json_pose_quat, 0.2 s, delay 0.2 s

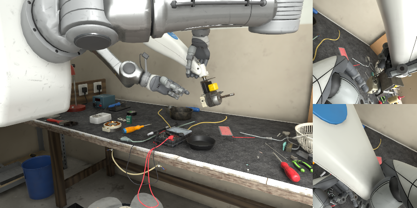R 611 -197 305, -40 18 -90, 91 -1 -40, 3, tips 18 43 130, 25 66 133, 6 59 131, -10 65 129. L 582 -189 239, -17 -95 -25, -94 9 33, 6, tips 16 -34 134, 17 -67 135, 7 -47 80, -11 -43 71. Camera -220 -582 389, 82 53 -22, 54 -84 -1
{"right": {"position": [0.611, -0.197, 0.305], "rotation": [0.208, -0.704, -0.674, 0.082], "gripper": 0.003, "thumb": [0.018, 0.043, 0.130], "index": [0.025, 0.066, 0.133], "middle": [0.006, 0.059, 0.131], "ring": [-0.010, 0.065, 0.129]}, "left": {"position": [0.582, -0.189, 0.239], "rotation": [0.531, 0.602, -0.510, 0.308], "gripper": 0.006, "thumb": [0.016, -0.034, 0.134], "index": [0.017, -0.067, 0.135], "middle": [0.007, -0.047, 0.080], "ring": [-0.011, -0.043, 0.071]}}

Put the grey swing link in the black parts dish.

{"right": {"position": [0.611, -0.197, 0.308], "rotation": [0.201, -0.706, -0.674, 0.084], "gripper": 0.000, "thumb": [0.009, 0.066, 0.119], "index": [0.024, 0.056, 0.130], "middle": [0.006, 0.056, 0.130], "ring": [-0.011, 0.058, 0.126]}, "left": {"position": [0.629, -0.176, 0.252], "rotation": [0.437, 0.603, -0.501, 0.440], "gripper": 0.007}}
